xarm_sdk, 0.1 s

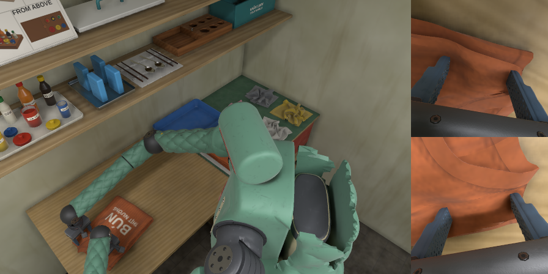R 836 1 23, 0 0 -100, 35 94 0, 73. L 657 63 22, 0 -1 -100, 35 94 -1, 70. Base. Camera 94 573 1440, 15 -69 -71, -98 -21 0
right.set_servo_cartesian([835.8, 0.9, 22.5, 180.0, -0.1, 159.8])
right.set_gripper_position(562)
left.set_servo_cartesian([657.1, 63.4, 22.4, -179.4, 0.0, 159.7])
left.set_gripper_position(544)
base.move(0.0, 0.0, 0.0)

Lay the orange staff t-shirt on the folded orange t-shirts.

right.set_servo_cartesian([835.0, 0.4, 18.5, 180.0, -0.1, 159.8])
right.set_gripper_position(548)
left.set_servo_cartesian([656.6, 63.2, 19.3, -179.3, 0.0, 159.7])
